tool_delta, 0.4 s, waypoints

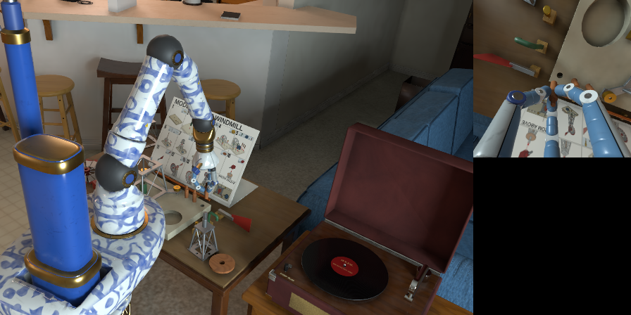R -29 897 1304, 10 99 -6, -68 11 73, 8, tips 0 -10 146, 12 7 146, -11 6 146. Base. Camera 1009, 4 51 86, 100 -8 0

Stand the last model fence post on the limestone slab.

R509511523500501500492t500509496i487493492m514494493 B500500500
